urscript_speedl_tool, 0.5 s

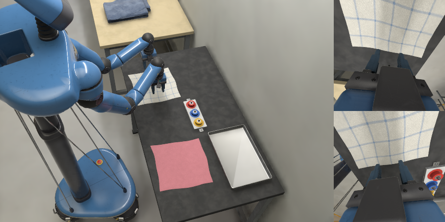R -31 1432 1299, 1 100 0, 96 0 27, 51. L -94 1433 1518, 1 100 0, -96 1 -27, 51. Base. Camera 1508, 1 78 62, 100 -2 0

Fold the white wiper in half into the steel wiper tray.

speedl(in_tool([0.000, 0.000, 0.000, 0.00, 0.00, 0.00]), a=5) # right
rq_move(116) # right
speedl(in_tool([0.000, 0.000, 0.000, 0.00, 0.00, 0.00]), a=5) # left
rq_move(116) # left
set_base([0.000, -0.001, 0.006])
